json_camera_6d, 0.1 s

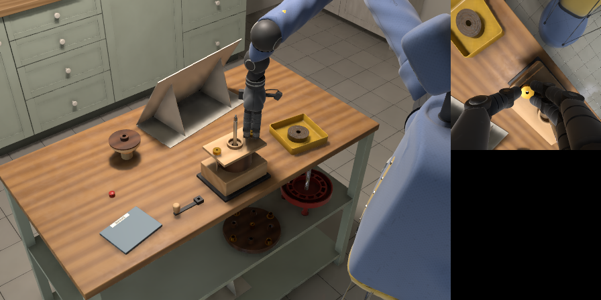R 88 -66 1791, -2 76 65, -12 64 -76, 15, tips 0 -20 176, 15 17 177, -15 18 178. Camera 2122, 1 -76 -64
{"arm": {"position": [0.088, -0.066, 1.791], "rotation": [0.993, 0.092, -0.079, -0.119, 0.642, -0.757], "gripper": 0.015, "thumb": [0.000, -0.020, 0.176], "index": [0.015, 0.017, 0.177], "middle": [-0.015, 0.018, 0.178]}}

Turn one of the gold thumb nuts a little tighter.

{"arm": {"position": [0.088, -0.066, 1.790], "rotation": [0.992, 0.094, -0.082, -0.123, 0.640, -0.758], "gripper": 0.020, "thumb": [0.000, -0.023, 0.176], "index": [0.015, 0.020, 0.177], "middle": [-0.015, 0.021, 0.178]}}
